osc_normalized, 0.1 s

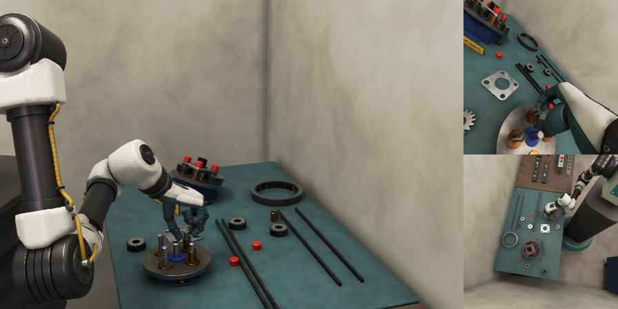R 284 -345 922, 4 -4 -100, 71 -71 5, 18, tips 15 30 124, 23 63 125, 6 63 125, -10 40 62, -22 39 56. Base. Camera -802 -680 1491, 92 20 -33, 21 -98 -1

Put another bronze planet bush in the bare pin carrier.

[0.078, -0.049, 0.052, 0.006, -0.009, 0.061, 0.63, 0.000, 0.000, 0.000, 0.000, 0.000, 0.000, 0.000, 0.000, 0.000, 0.000, 0.000, 0.000, 0.000, 0.000, 0.000, 0.000, 0.000, 0.000]
